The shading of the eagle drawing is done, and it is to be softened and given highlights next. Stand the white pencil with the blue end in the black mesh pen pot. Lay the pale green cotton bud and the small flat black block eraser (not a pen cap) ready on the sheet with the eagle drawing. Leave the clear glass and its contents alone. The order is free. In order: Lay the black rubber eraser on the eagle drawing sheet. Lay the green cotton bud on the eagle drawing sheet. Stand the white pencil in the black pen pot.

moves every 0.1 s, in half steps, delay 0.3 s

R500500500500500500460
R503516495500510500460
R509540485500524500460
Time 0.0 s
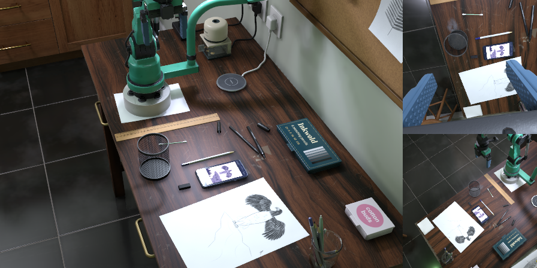C542 R481657503500600500594500535076

R512568477500540500461
R514588470500552500500
R517600468500560500500
R518602465500562500500
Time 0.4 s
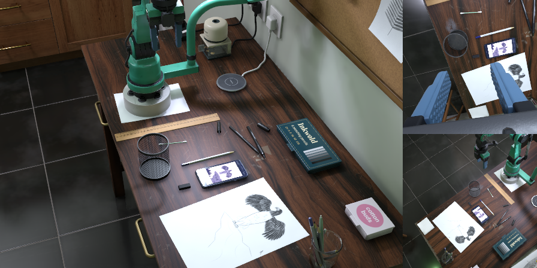C542 R482664500500600500598500520027

R518600465500560500500
R519602464500560500500
R519600466500560500500
R518602465500562500500
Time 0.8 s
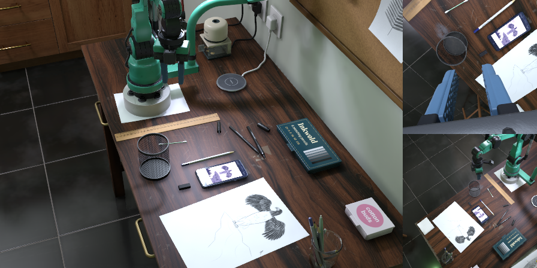C542 R486686493500600500597500477027

R518598465499560498500
R518600465499560498500
R518600465500560500500
R518600465500562500500
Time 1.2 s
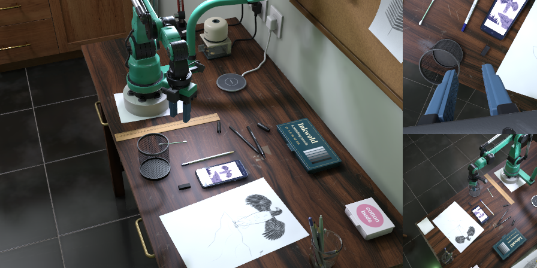C542 R490707486500600500578500438027

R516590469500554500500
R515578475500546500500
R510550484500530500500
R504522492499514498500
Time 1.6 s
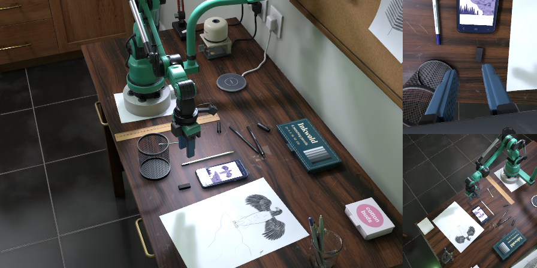C542 R493727479500600500546500411027

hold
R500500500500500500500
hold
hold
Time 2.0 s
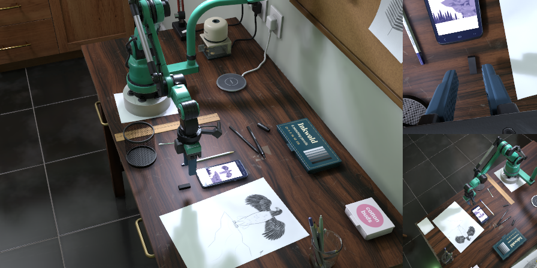C542 R494734476500600500533500406027

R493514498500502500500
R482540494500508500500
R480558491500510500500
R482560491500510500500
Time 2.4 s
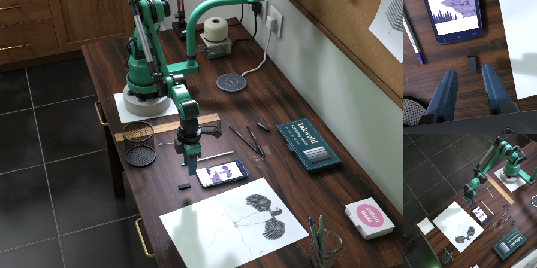C542 R494735476500600500533500406027

R489550496
R494534499
R500516500
hold
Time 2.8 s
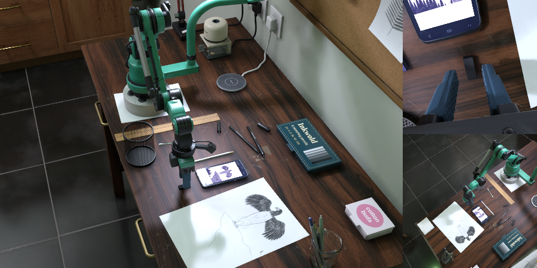C542 R491747475500600500527500404027

hold
R500500500500500500473
hold
hold
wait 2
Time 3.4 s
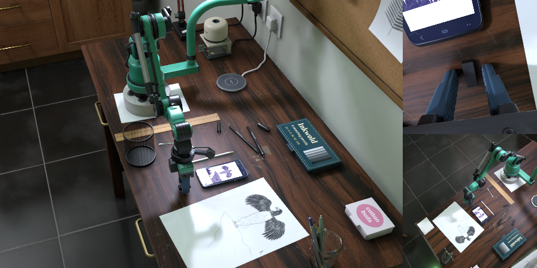C542 R491749475500600500527500404027

hold
hold
R500488500
R500470500
R500454500
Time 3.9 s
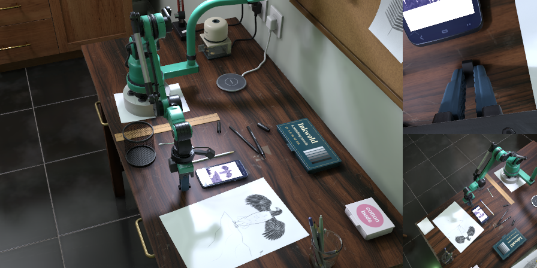C542 R491749475500600500527500404010

R500444500
R500454500
hold
R500496500
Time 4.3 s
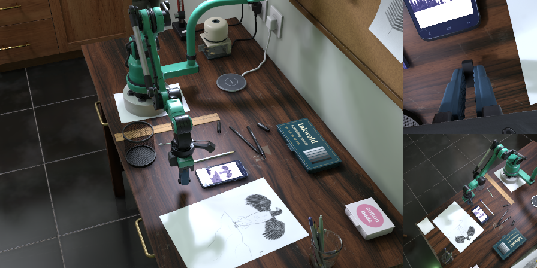C542 R491740475500600500527500404010

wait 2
R507504486
R522510467
R542518440
R555522419
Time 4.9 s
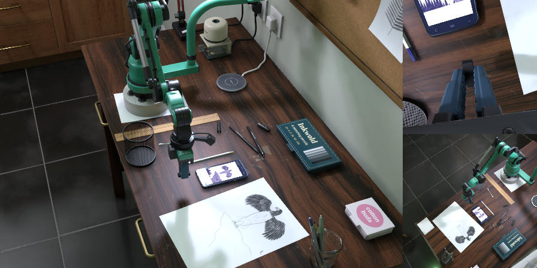C542 R491738475500600500527500404010

R555528419
R545536432
R528534459
R513530481499500498517
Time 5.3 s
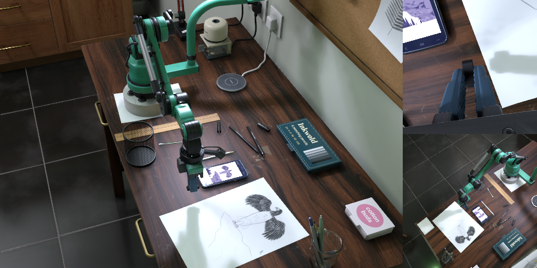C542 R500741461500600501527501404010

R505518496
R500508500
hold
hold
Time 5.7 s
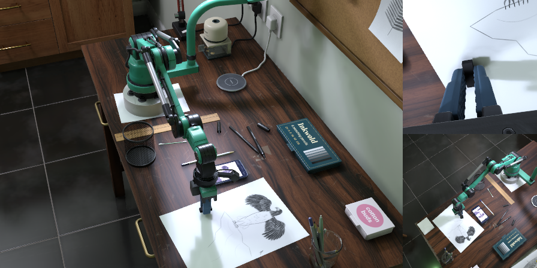C542 R504748454500600500527500404011

hold
R499482506501502502500
R495464517500504503500
R487462554501506504500
R479472592499510506500
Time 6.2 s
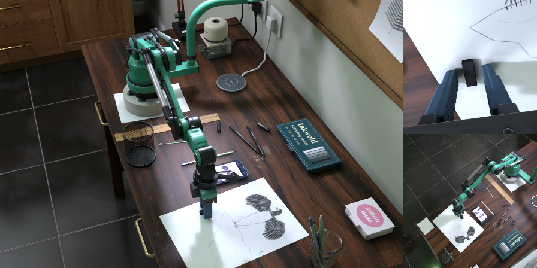C542 R504748454500600500527500404027

R473480618501514507500
R470486628502514509500
R468488635503514510500
R468488632503514510500
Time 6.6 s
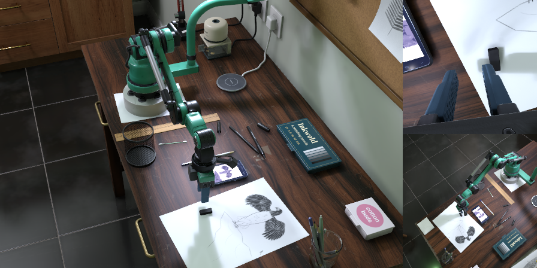C542 R501741467497600500521501402027

R468488635503516510500
R470490631505516509500
R473490610504512507500
R480492586502510506500
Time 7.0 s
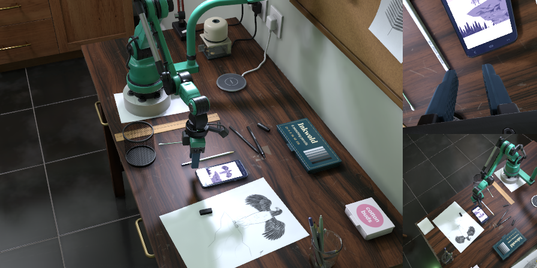C542 R495738495491600502511503401027

R488494551503506503500
R495498519
hold
hold
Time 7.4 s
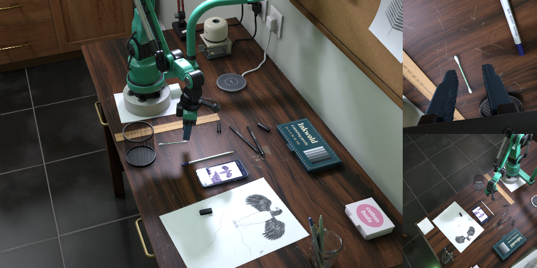C542 R490737516486599504502504400027

R484520500499500506500
R470538501500500510500
R471548503500502510500
R480546501501502507500
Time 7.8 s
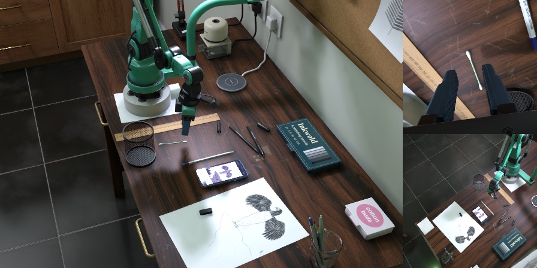C542 R489737517486599505502505400027

R490536500
R496522501500500503500
R500514500
hold
